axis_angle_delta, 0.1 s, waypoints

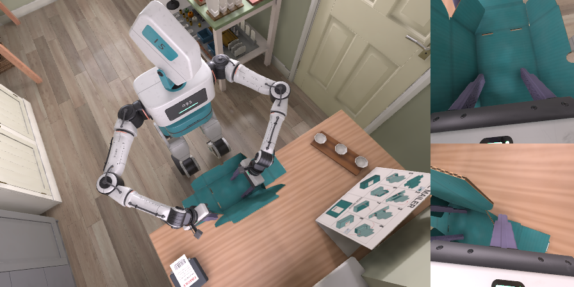R 582 -157 838, 17 45 -88, 1 -89 -45, 0. L 519 21 799, -2 -48 -88, -100 4 0, 90. Base. Camera 742 -133 1954, -39 14 -91, 53 84 -9

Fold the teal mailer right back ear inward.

right position: -1.4 3.2 0.3; rotation: 0.48 0.54 -0.69 0.5; gripper: 0.0
left position: 0.0 0.2 -1.2; rotation: 0.80 0.06 0.60 0.8
base: 0.0 0.0 0.0
